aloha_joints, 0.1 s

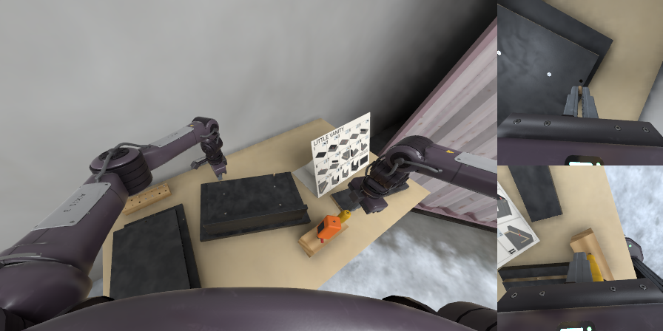R joints 109 75 -126 109 -71 -2 23, 403 -381 935, 0 0 -100, -98 -17 0, 0. L joints 73 14 -88 43 -76 -10 58, 601 140 858, 0 0 -100, 87 50 0, 6. Torso joints 795. Base. Head 0 50. Camera 134 -2 1501, 64 0 -77, 0 -100 0
[1.279, 0.240, -1.537, 0.757, -1.333, -0.166, 1.013, 0.06, 1.894, 1.306, -2.205, 1.906, -1.241, -0.031, 0.395, 0.00, 0.795, 0.000, 0.000, 0.000, -0.002, 0.871]

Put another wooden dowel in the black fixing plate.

[1.280, 0.238, -1.538, 0.751, -1.333, -0.164, 1.008, 0.00, 1.894, 1.306, -2.205, 1.906, -1.241, -0.031, 0.395, 0.00, 0.795, 0.000, 0.000, 0.000, -0.001, 0.871]
